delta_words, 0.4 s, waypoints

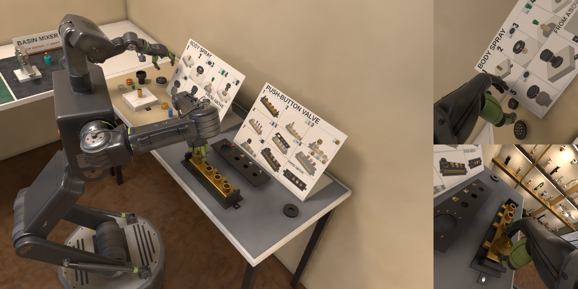R 0 961 1022, 2 100 0, 56 -1 -83, 39, tips 11 20 124, 25 72 125, 7 75 125, -10 43 57, -22 41 52. L -189 874 1549, 21 93 31, -90 30 -30, 56, tips 15 -11 124, 24 -82 125, 6 -83 125, -10 -40 66, -22 -39 60. Base. Camera 1037, 5 66 75, 100 -8 0

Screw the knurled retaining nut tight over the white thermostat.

R left 2 up 1 near 1 cw 12 close 14t511518497i498490498m499488497r500500501l500500500 L left 1 up 1 near 1 tipaway 0 open 1t500500500i500501500m500501500r500500500l501500500 B500500500
